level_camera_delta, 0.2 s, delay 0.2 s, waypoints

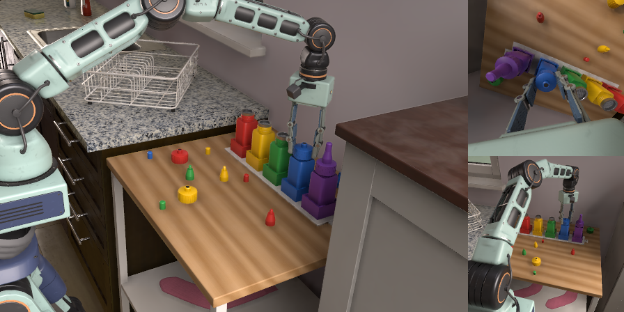R 202 557 1150, 0 100 0, -92 0 38, 46. Base. Camera 700, 2 46 89, 100 -5 0

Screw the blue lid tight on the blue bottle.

R501501500500517500493 B500500500
